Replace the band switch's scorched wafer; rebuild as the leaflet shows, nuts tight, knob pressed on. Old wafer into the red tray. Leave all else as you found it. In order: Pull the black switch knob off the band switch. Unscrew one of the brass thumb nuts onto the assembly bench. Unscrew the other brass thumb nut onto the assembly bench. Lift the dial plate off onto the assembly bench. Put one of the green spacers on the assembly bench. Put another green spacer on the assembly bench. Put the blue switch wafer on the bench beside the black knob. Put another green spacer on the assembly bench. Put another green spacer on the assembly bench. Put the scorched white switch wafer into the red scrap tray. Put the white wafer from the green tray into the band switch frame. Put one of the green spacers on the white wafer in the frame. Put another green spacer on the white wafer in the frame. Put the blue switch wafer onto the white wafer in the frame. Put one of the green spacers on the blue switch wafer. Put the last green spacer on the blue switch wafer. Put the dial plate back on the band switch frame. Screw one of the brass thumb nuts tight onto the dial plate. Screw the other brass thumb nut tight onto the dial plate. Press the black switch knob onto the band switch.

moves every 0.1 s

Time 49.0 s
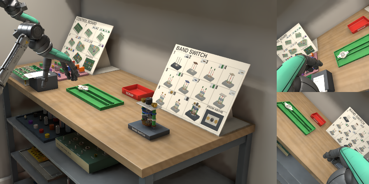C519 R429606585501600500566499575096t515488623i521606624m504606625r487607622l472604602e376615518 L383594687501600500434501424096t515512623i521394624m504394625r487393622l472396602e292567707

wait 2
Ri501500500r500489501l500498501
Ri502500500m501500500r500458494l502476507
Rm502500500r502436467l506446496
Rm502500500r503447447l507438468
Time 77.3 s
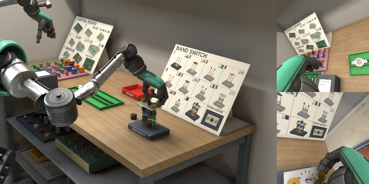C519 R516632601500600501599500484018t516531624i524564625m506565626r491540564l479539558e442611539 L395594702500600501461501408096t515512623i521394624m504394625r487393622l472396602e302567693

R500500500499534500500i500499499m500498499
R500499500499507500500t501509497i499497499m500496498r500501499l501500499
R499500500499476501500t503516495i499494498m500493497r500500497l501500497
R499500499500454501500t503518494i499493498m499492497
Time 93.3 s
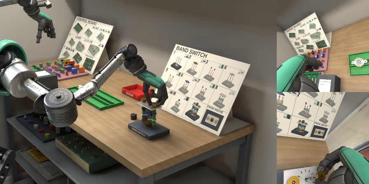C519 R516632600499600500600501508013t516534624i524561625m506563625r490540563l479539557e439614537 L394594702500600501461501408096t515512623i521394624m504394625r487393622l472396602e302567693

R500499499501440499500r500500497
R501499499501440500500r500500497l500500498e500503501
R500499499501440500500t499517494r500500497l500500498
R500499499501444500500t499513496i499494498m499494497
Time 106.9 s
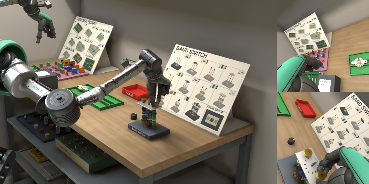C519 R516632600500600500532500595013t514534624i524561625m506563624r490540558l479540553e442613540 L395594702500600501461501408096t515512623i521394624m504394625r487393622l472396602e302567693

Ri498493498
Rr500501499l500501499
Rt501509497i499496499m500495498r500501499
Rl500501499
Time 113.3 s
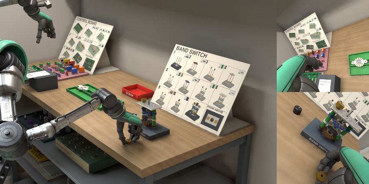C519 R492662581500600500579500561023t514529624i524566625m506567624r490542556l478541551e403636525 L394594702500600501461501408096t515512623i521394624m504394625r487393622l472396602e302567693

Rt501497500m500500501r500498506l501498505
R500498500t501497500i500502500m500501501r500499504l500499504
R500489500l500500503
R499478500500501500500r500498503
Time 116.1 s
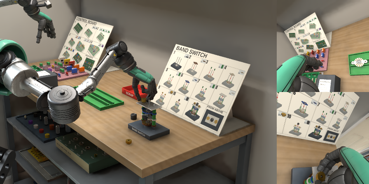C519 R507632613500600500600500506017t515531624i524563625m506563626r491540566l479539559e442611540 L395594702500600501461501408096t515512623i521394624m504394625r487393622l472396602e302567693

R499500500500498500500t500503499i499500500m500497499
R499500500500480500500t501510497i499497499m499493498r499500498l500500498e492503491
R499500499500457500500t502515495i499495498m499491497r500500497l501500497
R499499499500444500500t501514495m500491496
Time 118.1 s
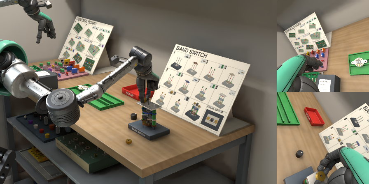C519 R507633613500600499529501596018t516530624i523563625m505564625r491541558l478540553e442614540 L395594702500600501461501408096t515512623i521394624m504394625r487393622l472396602e302567693

R499499502500559500500i500501500
R499500501500559500500t499501501i500501501m501499501r499499508l501499507
R500500501500560500500t499503500i500497500m501496500e505488501
R501500501500559499500i500497500m501496500
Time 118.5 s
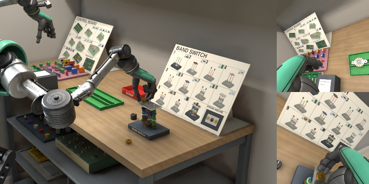C519 R506632613500600500595500532018t515531624i523564625m506564626r490540565l479539559e439613537 L395594702500600501461501408096t515512623i521394624m504394625r487393622l472396602e302567693

R501500501500539499500i501500500m501499499
R500500500500513500500t501507498i500499499m500496498r500501500l500500499
R499500500499482501500t502515496i499496499m500494497r500500497l500500497
R499500499499457501500t503519494i499493498m499491497
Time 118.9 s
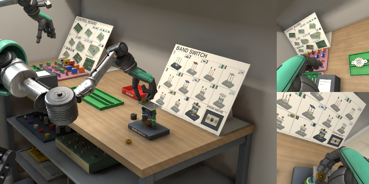C519 R506632613500600499596500527014t516533624i523561624m506564625r490540564l479539558e441612538 L395594702500600501461501408096t515512623i521394624m504394625r487393622l472396602e302567693

R500500499500444500500t502517494m500491496r500500497e488509490
R500500499501441500500i499494498m500490496r500500497l501501498
R501499499501441500500l501501498
R501499500501440500500t498515494r500500497l501501498
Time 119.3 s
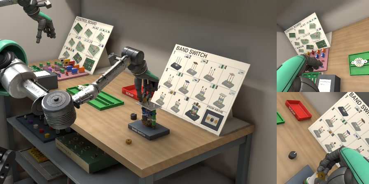C519 R506633613500600499544501590012t518534624i523561624m506562625r490540561l479540555e439614537 L394594702500600501461501408096t515512623i521394624m504394625r487393622l472396602e302567693

R501500500500440500500r500501497l500500498
R501500500500442500500t497514496m500493498r500500498
R501499500501461500500t499506498i500498499m500497499r500500501
R500499500500486500500t501500500i500501500m500501500l500500501
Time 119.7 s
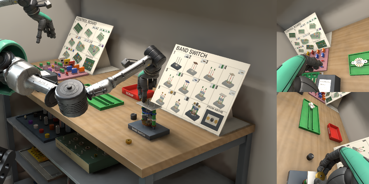C519 R507632613500600501480499598013t519533624i523561624m506562625r490540559l478540554e448608546 L395594702500600501461501408096t515512623i521394624m504394625r487393622l472396602e302567693

R499500500499518500500t500499500i500502500m500502500e492506489
R499500500499543500500t499499500i500502500m500502500
R499500500499556500500t499499500i500503500m500503500
R499498501500559499500i500503500
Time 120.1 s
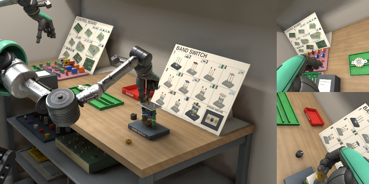C519 R507633613500600499529501596018t518531624i523563624m506564625r490540560l478540555e442613540 L395594702500600501461501408096t515512623i521394624m504394625r487393622l472396602e302567693

R499499502500559499500t500499499e485502484
R499500502500559500500t497501500i500502501m500499500r500500506l501499505
R499500501500560500500t497503500i500499501m500496500
R500501501500558500500e514496514
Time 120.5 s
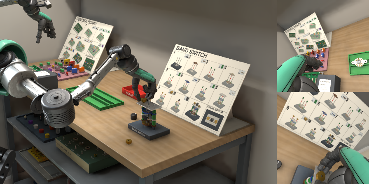C519 R506632613500600500595500532018t515531624i523565625m506564625r490540566l479539559e439613536 L394594702500600501461501408096t515512623i521394624m504394625r487393622l472396602e302567693

R501500501500539499500i500496500m500496500
R501500501499514500500t500499500i500498500m500499500
R499500499499482501500t501506498i500498499m500497498r500500499l500500499
R499500499499457501500t502514496i500496499m499494498r500500497l500500497
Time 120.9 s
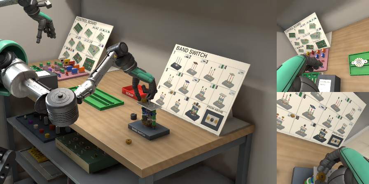C519 R506632613500600500596500527015t516532624i523562625m506563625r490540566l479539559e441613539 L395594702500600501461501408096t515512623i521394624m504394625r487393622l472396602e302567693

R499499498500444500500t502519494i499494498m499491497e488511491
R500499498501441500500t500516494i499494498r500500497
R501499499501440500500t499516495i499493498m500491496r500500497l501501498
R502499499501440500500m500490496l501501498
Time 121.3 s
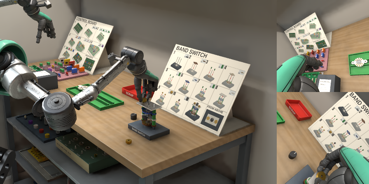C519 R506632613500600499553501584012t518535624i523561624m506562625r490540562l479539556e439616538 L394594702500600501461501408096t515512623i521394624m504394625r487393622l472396602e302567693

R502500500501440501500t498516495m500491496r500500497l501501498
R502500500501441501500t498514495i499495498m500493497l500500498
R502499500501460500500t499506498i500498499m500497499r500500499l500499500
R501499500501486500500t500500499i500501500m500501500r500500501l500500501
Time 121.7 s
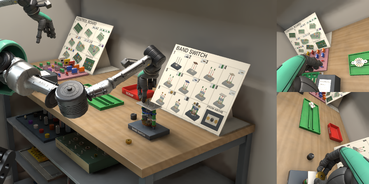C519 R506632613500600500481500598013t518533624i524561624m506562625r490540560l479540554e448610547 L394594702500600501461501408096t515512623i521394624m504394625r487393622l472396602e302567693

R500499501500518500500t499499500i500501500m500502500e491507489
R500499501499543500500t499499500i500502500m500502500
R499499500500556500500t499499500i500503500m500503500r500500501
R498499501500559500500t500498500i500504500m500504500e478513478
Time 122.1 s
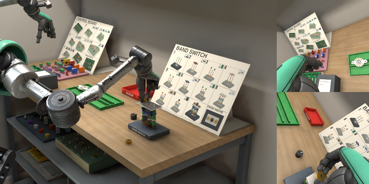C519 R507632613500600499539501592019t517531624i524564624m506565625r490540561l479540555e442615541 L395594702500600501461501408096t515512623i521394624m504394625r487393622l472396602e302567693

R498500502500559500500m500503500
R499500502500559500500t498501500i500501501m500499500r500500504l500499504
R500500501500560499500t498503500i500498501m500496500
R501500501500558499500e514484510
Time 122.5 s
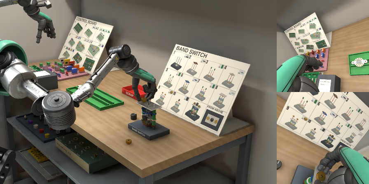C519 R506632613500600500591500541020t516531624i524566625m506565625r490540565l479539558e439615537 L394594702500600501461501408096t515512623i521394624m504394625r487393622l472396602e302567693

R501500501500539500500i500495500m501500500
R500500500500513500500t500504499i500498499m500498499
R500500499499482501500t501511497i499496499m500495498r500501498l500500498
R500500499499457501500t501515495i499495498m500493497r500500497l501500497
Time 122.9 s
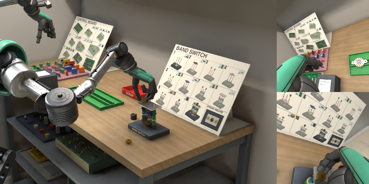C519 R506632613500600499596500527014t516533624i523562625m506563625r490541565l479539558e441613539 L395594702500600501461501408096t515512623i521394624m504394625r487393622l472396602e302567693

R500500498500444500500e489510492
R500499498501441500500t500515495i499494498m500493497r500500497l501501497
R501499499501440500500r500500497
R502499499501440500500t499515495i499494498m499491497l500500498
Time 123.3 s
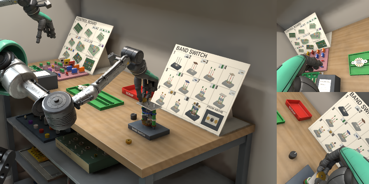C519 R506632613500600499544501590013t518534624i523561624m506563624r490540561l479540555e439615538 L394594702500600501461501408096t515512623i521394624m504394625r487393622l472396602e302567693

R502500499501440500500r500500497l500500498
R502500500501441500500t498513496m500493498
R502499500501460500500t499506498i500498499m500498499r500500499l500501500
R502499501501486501500t499500500i500501500m501501500r500500502l500500501
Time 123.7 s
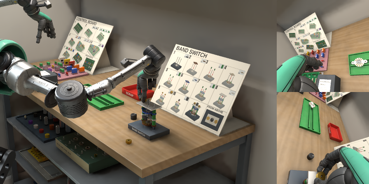C519 R506632612501600500480501598013t519534624i524561624m506563625r491540559l479540554e448609547 L395594702500600501461501408096t515512623i521394624m504394625r487393622l472396602e302567693

R501499501500518500500t499499500i500502500m500502500r500500502e493504490
R500499501500542500500t499499500i500502500m500502500
R499500500500556500500t499499499i500502500m500503500
R499499501500559500500t500498499i500502500
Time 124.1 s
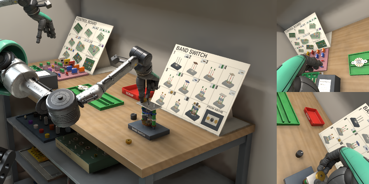C519 R507633613500600499529501596018t518531624i524563624m506565625r491540561l479540554e442614540 L395594702500600501461501408096t515512623i521394624m504394625r487393622l472396602e302567693

R499499502500559500500m500501500
R499499502500559499500t497500501i500501501m500500501r500500505l500499505e495497493
R500500501500560499500t497502501i500498501m500497501
R500500501500558500500m500496501
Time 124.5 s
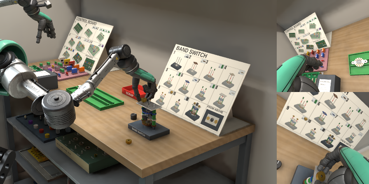C519 R506632613500600500595500532019t515531624i524564625m506565626r491540565l479539559e439614537 L394594702500600501461501408096t515512623i521394624m504394625r487393622l472396602e302567693

R501500501500539500500t499501500i500498500m500498500e513486510
R501500500499514500500t501506498i500498499m500497498
R500500499499482500500t502513496i499495498m500494497r500500497l501501498
R499500499500457501500t502517495i499494498m500493497
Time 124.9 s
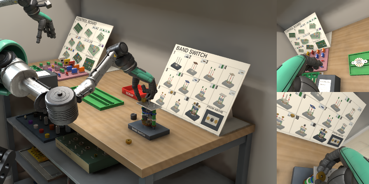C519 R506632613500600499596500527014t516533624i524561625m506563625r491540564l479539558e441612538 L394594702500600501461501408096t515512623i521394624m504394625r487393622l472396602e302567693

R499499499500444501500l501501497
R500499499501441500500t500516495i499494498m500492497r499500497l500500498e496504497
R501499499501440500500l500500498
R501499499501440500500t499515494r500500497l500500498
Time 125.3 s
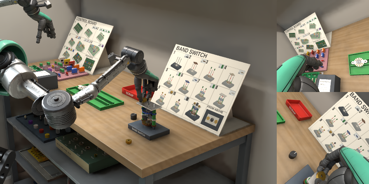C519 R506632613500600499553501585013t517534624i524561624m506563625r490540561l479540556e439614537 L394594702500600501461501408096t515512623i521394624m504394625r487393622l472396602e302567693

R502500500501440500500r500501497l500501498
R502500500501442501500
R501499500501459501500m500493497r500501497l500501498
R501499501501482500500
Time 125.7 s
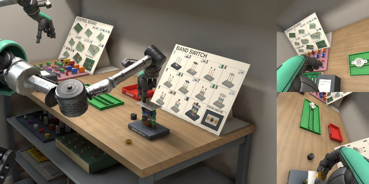C519 R506632612500600500480500598013t517533624i524560624m506562625r490541558l478541554e448608547 L395594702500600501461501408096t515512623i521394624m504394625r487393622l472396602e302567693

R500499501500496500500
Rt497516495m500494498r500501499l500501498
Rt498514496i499495499m500495498
R500499501500502500500t499506498i500498499m500498499l500500499
